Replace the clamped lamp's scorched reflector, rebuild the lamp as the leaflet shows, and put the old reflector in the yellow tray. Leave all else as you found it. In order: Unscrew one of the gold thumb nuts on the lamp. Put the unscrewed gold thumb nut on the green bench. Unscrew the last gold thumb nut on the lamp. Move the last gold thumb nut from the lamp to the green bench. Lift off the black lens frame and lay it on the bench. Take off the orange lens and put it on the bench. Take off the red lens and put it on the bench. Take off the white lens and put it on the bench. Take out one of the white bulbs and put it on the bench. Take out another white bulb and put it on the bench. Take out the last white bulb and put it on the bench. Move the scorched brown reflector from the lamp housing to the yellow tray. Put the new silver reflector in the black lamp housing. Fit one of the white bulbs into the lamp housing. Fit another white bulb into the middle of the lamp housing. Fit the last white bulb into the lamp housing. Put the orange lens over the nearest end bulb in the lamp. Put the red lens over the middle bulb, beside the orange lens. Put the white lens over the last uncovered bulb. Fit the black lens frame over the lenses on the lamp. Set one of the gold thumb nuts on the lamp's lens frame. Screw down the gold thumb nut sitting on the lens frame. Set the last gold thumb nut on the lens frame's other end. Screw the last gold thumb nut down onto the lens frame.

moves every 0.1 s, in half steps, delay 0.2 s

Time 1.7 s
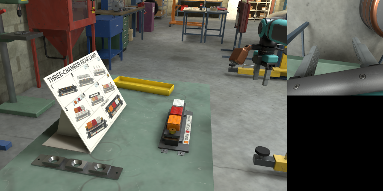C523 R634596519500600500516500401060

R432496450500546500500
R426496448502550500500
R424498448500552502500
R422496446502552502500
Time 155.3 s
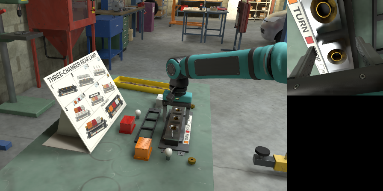C523 R539629482500600500402500522076

R512428549
R520438582
R525458610500500500468
R528474625
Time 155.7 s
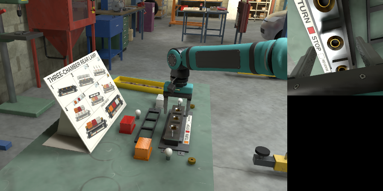C523 R539619486500600500402500522076

R532486631
R532494633
R532502635
R530508635
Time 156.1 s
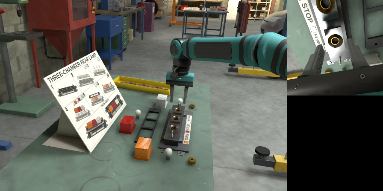C523 R544615506500600499402500522044

R530516629
R529522621
R524526600
R518528572
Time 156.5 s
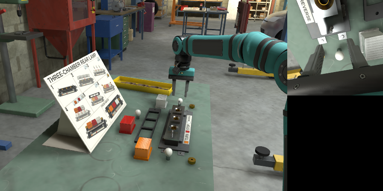C523 R548617527500600499402500522044

R511522541
R506514521
hold
hold
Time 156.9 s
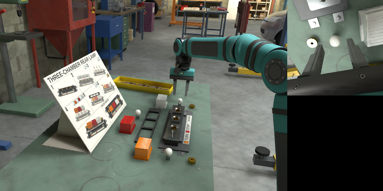C523 R551621538500600499402500522044

hold
hold
R502506498
R502516496
R502530496
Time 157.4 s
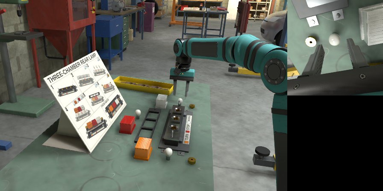C523 R551622539500600500402500522044

R502540498
R502540498
R502536498
R502522498
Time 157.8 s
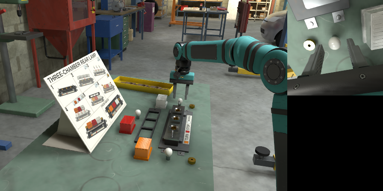C523 R551627539500600500402500522044

hold
hold
R502500498
R502498498500500500493
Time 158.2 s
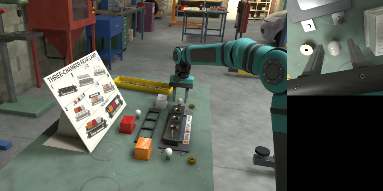C523 R551631539500600500402500522044

hold
R502498498500500500493
hold
R502498498500500500493
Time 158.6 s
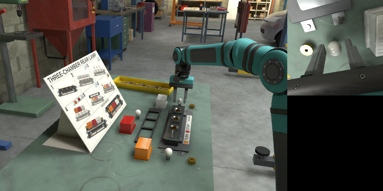C523 R551631539500600500402500522030

hold
R502498498502500500493
hold
R502498498500500500493
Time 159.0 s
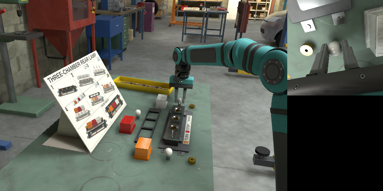C523 R551632539500600500402500522024

R502498500500500500504
hold
hold
hold
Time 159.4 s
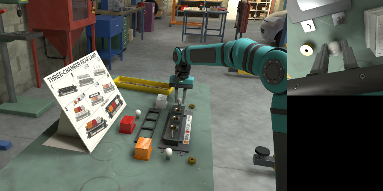C523 R551632539500600500402500522024

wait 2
R502486498
R502472496
R502444494
R501422488
R496404472
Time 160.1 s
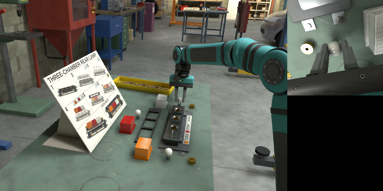C523 R551629539500600500402500522024

R492400447
R486414419
R480434396
R477464382
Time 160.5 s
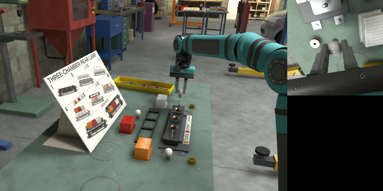C523 R550618535500600500402500522024

R477490378
R479518386
R484538402
R487544431
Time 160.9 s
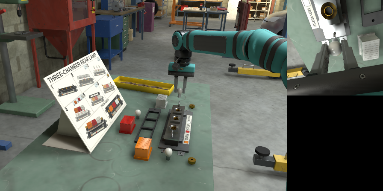C523 R546610518500600501402500522024

R493540457
R498526480
hold
hold
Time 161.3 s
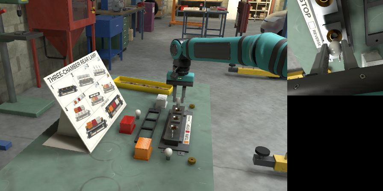C523 R544616506500600500402500522024

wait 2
R502500498
R502502496
R502510496
R502516498
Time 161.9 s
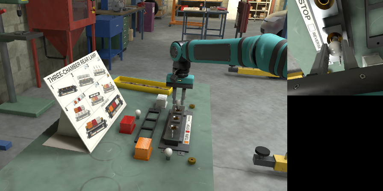C523 R544618505500600500402500522024

R502522498
R502526498
R502528498
R502524498
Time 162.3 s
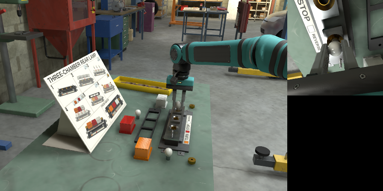C523 R544621505500600500402500522024

R502518498
hold
R500510500
R500504498
R500498498
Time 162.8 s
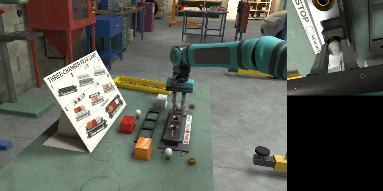C523 R544623505500600501402500522024

R500492498
R502490498
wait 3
R500490498500500500520
hold
hold
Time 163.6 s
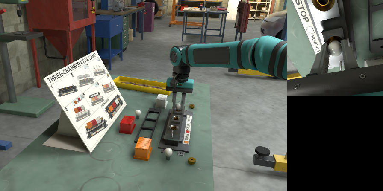C523 R544623505500600500402500522024

hold
R502492500
R504478500
R498456500
R486434499
